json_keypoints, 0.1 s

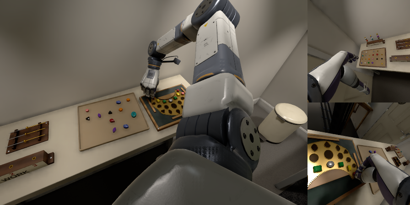R 379 -539 45, 1 0 -100, -19 98 -1, 0, tips 16 41 125, 17 52 126, 7 44 71, -10 41 64, -21 39 57. L 568 263 377, 0 0 -100, -100 0 0, 96, tips 15 12 123, 21 -106 124, 4 -106 125, -13 -107 122, -28 -104 102. Head -59 46. Camera 90 -68 567, 36 -60 -72, -86 -51 0
{"right": {"points": [378.7, -538.6, 165.0, 381.3, -548.9, 45.0, 377.5, -529.3, 44.9], "thumb": [15.5, 41.0, 124.8], "index": [16.5, 52.3, 125.7], "middle": [6.6, 43.6, 71.4], "ring": [-9.8, 40.6, 63.9], "little": [-21.4, 39.3, 57.5]}, "left": {"points": [567.6, 262.8, 497.4, 509.7, 262.7, 377.4, 625.7, 262.7, 377.4], "thumb": [15.1, 12.0, 123.1], "index": [21.1, -105.7, 124.2], "middle": [4.0, -106.2, 125.3], "ring": [-12.5, -106.9, 121.5], "little": [-28.1, -104.4, 102.2]}, "head": [-1.030, 0.802]}

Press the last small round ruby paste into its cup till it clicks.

{"right": {"points": [378.0, -539.4, 164.0, 380.5, -549.6, 44.0, 376.7, -529.7, 44.0], "thumb": [15.5, 51.0, 121.8], "index": [18.6, 40.7, 121.7], "middle": [6.6, 43.6, 68.4], "ring": [-9.8, 40.6, 60.9], "little": [-21.4, 40.3, 55.5]}, "left": {"points": [568.7, 262.2, 496.9, 510.6, 262.1, 376.9, 626.6, 262.1, 376.9]}, "head": [-1.027, 0.802]}
